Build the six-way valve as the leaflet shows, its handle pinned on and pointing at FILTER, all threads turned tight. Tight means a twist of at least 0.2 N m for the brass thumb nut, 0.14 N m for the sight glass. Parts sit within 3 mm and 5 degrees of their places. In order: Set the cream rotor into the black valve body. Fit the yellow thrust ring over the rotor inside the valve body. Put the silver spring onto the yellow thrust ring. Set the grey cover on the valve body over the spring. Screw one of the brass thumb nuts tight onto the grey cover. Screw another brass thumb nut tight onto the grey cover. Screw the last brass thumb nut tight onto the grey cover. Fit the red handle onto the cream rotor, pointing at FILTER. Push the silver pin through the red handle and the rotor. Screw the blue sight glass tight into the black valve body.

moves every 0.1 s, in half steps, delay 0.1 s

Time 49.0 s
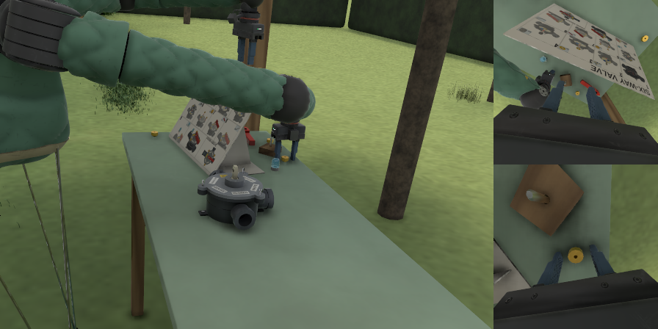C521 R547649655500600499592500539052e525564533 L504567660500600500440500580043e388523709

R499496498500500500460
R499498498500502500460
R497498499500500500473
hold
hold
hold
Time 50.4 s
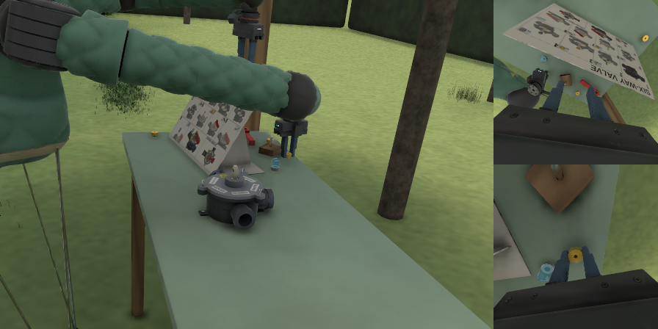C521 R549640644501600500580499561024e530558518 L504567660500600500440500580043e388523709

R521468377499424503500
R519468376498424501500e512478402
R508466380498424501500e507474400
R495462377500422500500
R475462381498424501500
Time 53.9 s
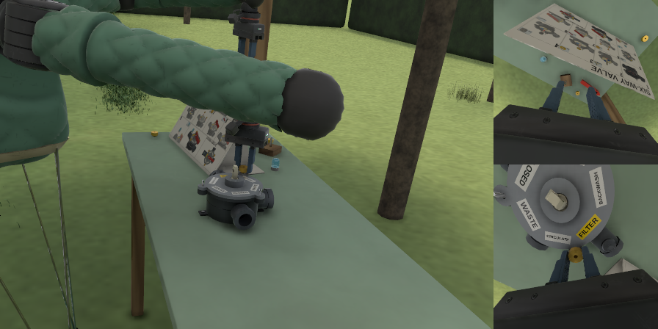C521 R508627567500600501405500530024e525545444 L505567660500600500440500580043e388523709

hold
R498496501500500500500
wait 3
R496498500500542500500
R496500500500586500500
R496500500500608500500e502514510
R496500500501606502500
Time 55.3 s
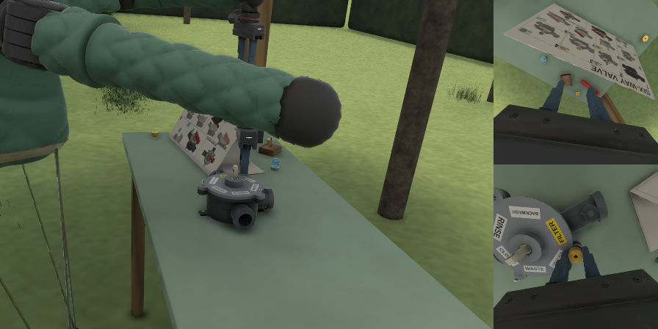C521 R508627567501600501510499600024e524550443 L505567660500600500440500580043e388523709

R496500500502610504500
R496500500501608502500
R496500500501610502500
R496500500501610502500e500514506
R496500500501610502500
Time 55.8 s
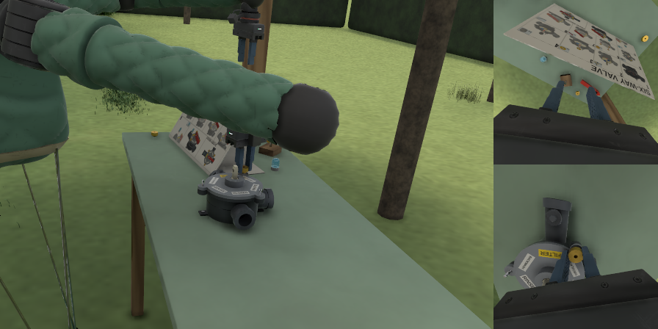C521 R508627567500600501588500547024e523552443 L505567660500600500440500580043e388523709

R496500500501610502500
R495500498501608502500e500514504
R495500498501610502500
R495500498501608502500
R495500498501608502500e500514504
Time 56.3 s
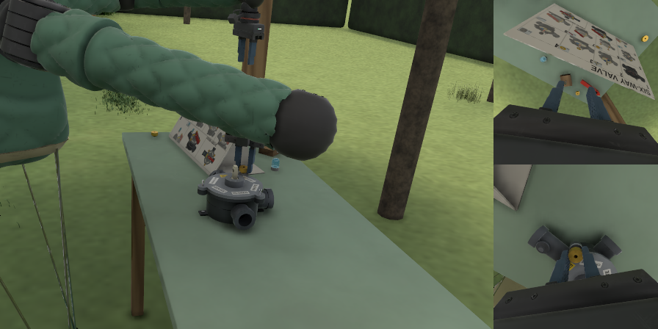C521 R508627567501600501588500452024e523555442 L505567660500600500440500580043e388523709

R496500500501608502500
R496500500502610504500
R496500500502610504500e500516504
R496500500502608504500
R496500500502610504500
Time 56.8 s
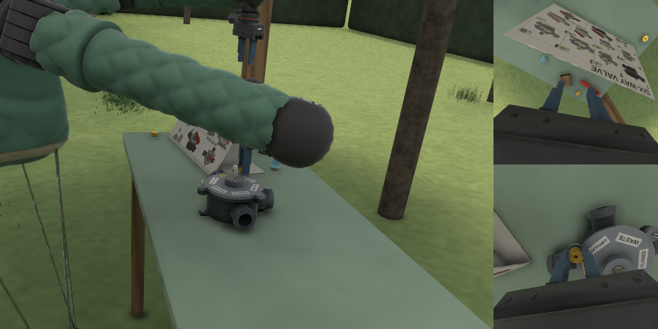C521 R508627567501600501510501401024e522558442 L505567660500600500440500580043e388523709

R496500500502608504500e500514504
R496500500502610504500
R496500500501608502500
R496500500501596502511
R496500500501520502500e502504506
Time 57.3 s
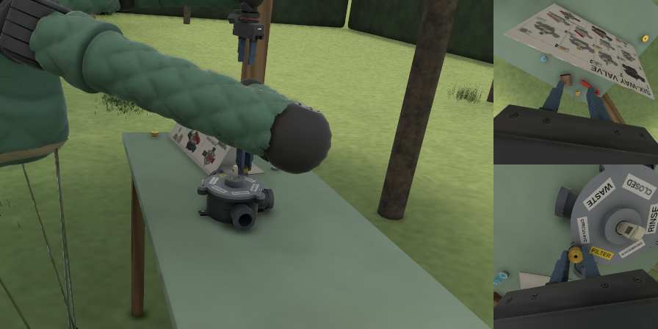C521 R508627567501600501424501435024e521561441 L505567660500600500440500580043e388523709

R496500500500440500500
R496498502500396500500
R496496502500384500500e506490510
R496496502502386499500
R498496501501386497500
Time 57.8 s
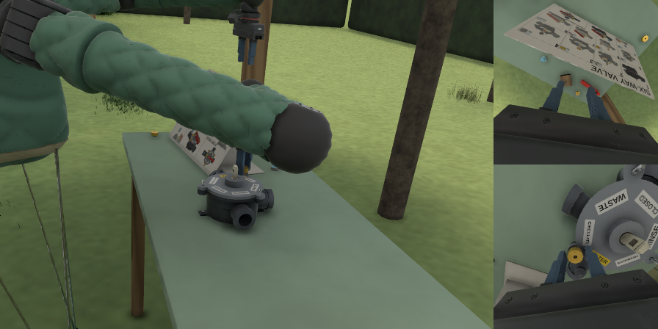C521 R508628567500600501476501403035e522558442 L505567660500600500440500580043e388523709

R497498499499386498500e506492510
R497496499499386498500
R498496501502388499500
R496498502502386499500e505494511
R496496500499386498500
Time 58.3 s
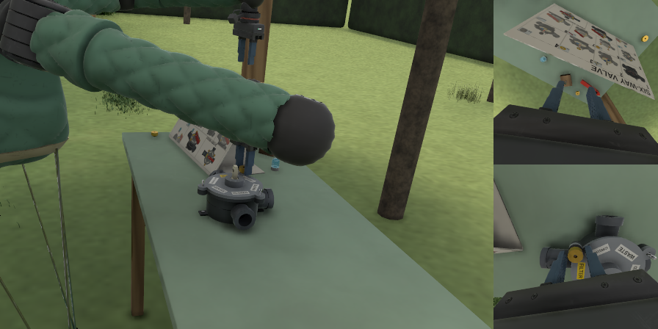C521 R508628567499600502570502429035e522555442 L505567660500600500440500580043e388523709

R496496500499386498500
R498496501499388498500e506492510
R498498501501384497500
R497496499499384498500
R497496499500386500500e506488510
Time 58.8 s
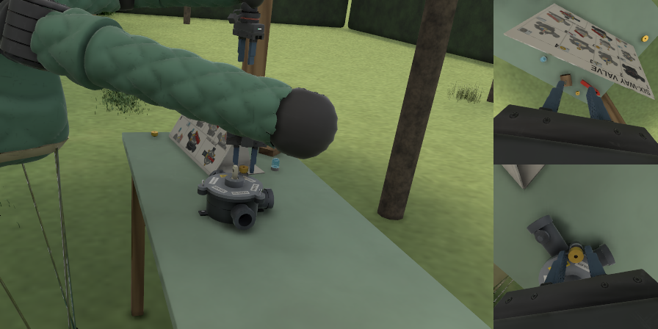C521 R508628567500600501597500523035e523553442 L505567660500600500440500580043e388523709

R498496501500386500500
R496498502499386498500
R496498502499386498500
R496496500500384500500e506492509
R497496499500386500500
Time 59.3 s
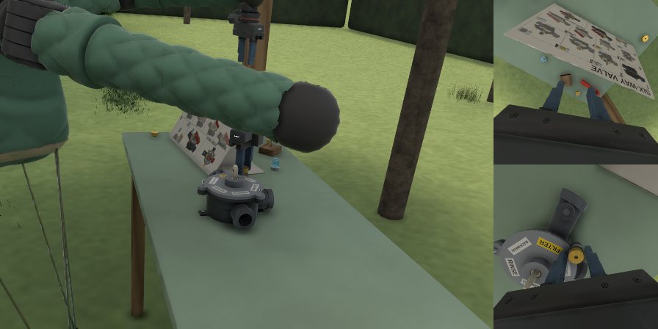C521 R508628567500600501529500596035e524550443 L505567660500600500440500580043e388523709

R498496501501388497500
R498498501501386497500e505492513
R497498499499384498500
R498496501499388498500
R496498502499388498500e506492510
